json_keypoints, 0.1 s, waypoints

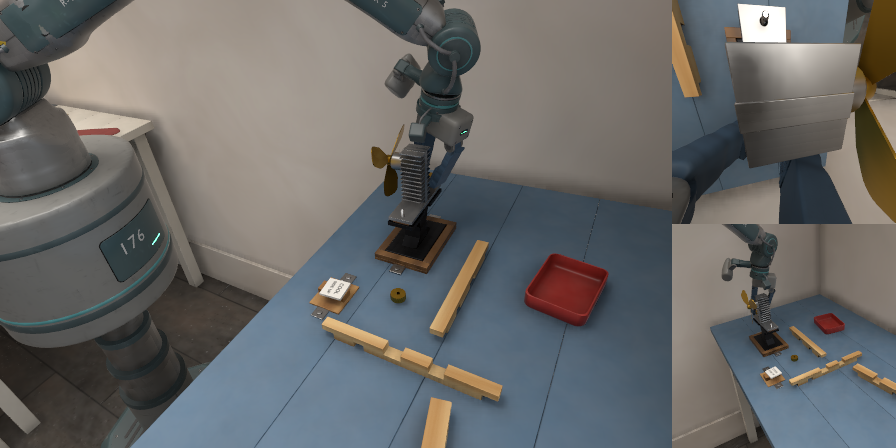R 658 223 923, -19 15 -97, -78 57 24, 22. Base. Camera 733 -509 1340, -28 77 -58, 96 25 -12
{"arm": {"points": [681.1, 205.2, 1039.2, 674.3, 211.0, 917.7, 641.5, 235.1, 927.9]}, "base": [0.0, 0.0, 0.000]}

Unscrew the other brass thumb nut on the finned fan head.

{"arm": {"points": [683.7, 209.5, 1039.2, 670.6, 216.3, 919.2, 643.7, 227.2, 926.4]}, "base": [0.8, 0.1, 0.000]}
